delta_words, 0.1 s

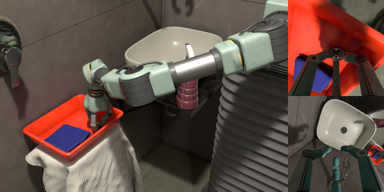R 156 315 1467, 0 100 0, -61 0 -79, 30, tips 0 -23 147, 20 12 147, -20 12 147. L -187 764 998, -9 99 11, 93 4 37, 16, tips 0 16 146, 13 -7 147, -14 -8 146. Camera 1482, 0 54 84, 100 1 0

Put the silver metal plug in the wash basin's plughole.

R right 0 tipaway 0 open 1t500500500i500500501m500500501 L right 1 up 6 close 15t500492497i489506494m512506495
